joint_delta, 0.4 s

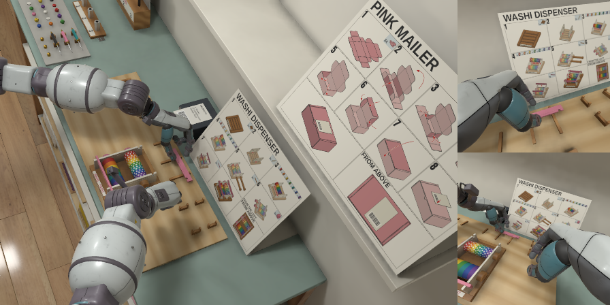R joints 107 57 -100 112 51 -46 76, 733 -168 153, 0 31 -95, 100 1 0, 15, tips 21 40 153, 30 76 154, 6 76 154. L joints 74 25 -53 76 44 -52 49, 902 30 61, 1 -42 -91, -100 -1 0, 13, tips 21 -35 154, 23 -81 155, 9 -54 93. Torso joints 476. Base. Camera 403 -839 1388, 39 48 -79, 88 -45 16

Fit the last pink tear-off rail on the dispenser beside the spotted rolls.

R500500500500500499501500t500500500i500500500m500500500 L487492499480494522491499t500500500i500500500m499500500 B500500500
